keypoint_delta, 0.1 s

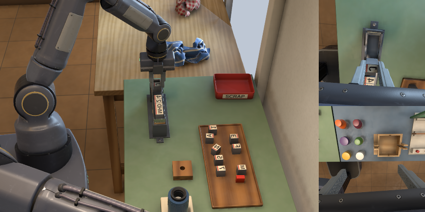R 35 785 298, 0 100 0, 14 0 -99, 110. L -8 1014 1163, 0 100 0, 100 0 7, 25. Base. Camera 1912, 0 69 72, 100 0 0

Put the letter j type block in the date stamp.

R500500500499500500500500500 L500511499494501499504501500 B500500500
